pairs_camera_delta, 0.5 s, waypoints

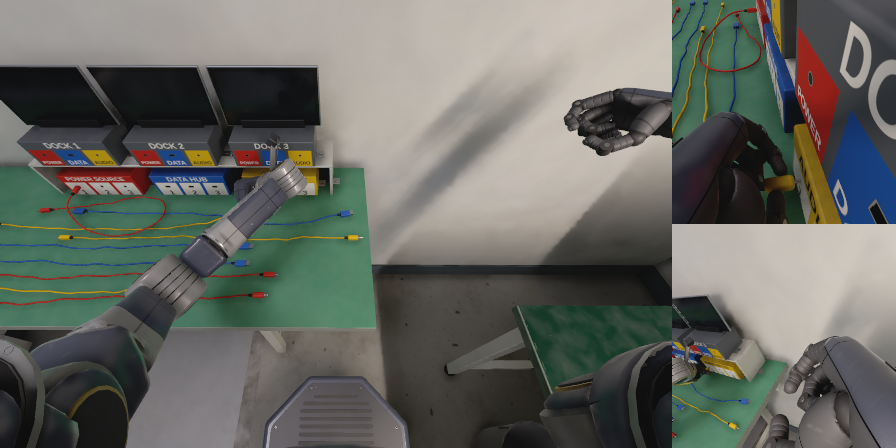R 382 -138 440, -81 46 36, -19 -80 58, 11, tips 17 29 107, 18 66 108, 6 43 74, -10 40 66, -22 39 60. L -230 -94 789, -5 3 100, 99 -10 6, 3, tips 7 -34 105, 19 -59 108, 7 -45 63, -10 -43 56, -22 -42 51. Base. Head 0 54. Camera 1416, 0 -59 -81

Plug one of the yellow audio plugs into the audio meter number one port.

R: position x=+0 y=+0 z=+0 rotation rx=+0.0 ry=+0.1 rz=-0.1 grip=+1 thumb thumb_x=+0 thumb_y=+0 thumb_z=+0 index index_x=+0 index_y=-1 index_z=+0 middle middle_x=+0 middle_y=+0 middle_z=+0 ring ring_x=+0 ring_y=+0 ring_z=+0 little little_x=+0 little_y=+0 little_z=+0 | L: position x=+2 y=+25 z=-11 rotation rx=-3.2 ry=+3.4 rz=+5.9 grip=+3 thumb thumb_x=+9 thumb_y=+2 thumb_z=+1 index index_x=+0 index_y=-3 index_z=+0 middle middle_x=+0 middle_y=+1 middle_z=+9 ring ring_x=+0 ring_y=+1 ring_z=+6 little little_x=+0 little_y=+2 little_z=+5 | base forward=+0 left=+0 turn_left=+0.0 | head pan=-0.2 tilt=-0.1
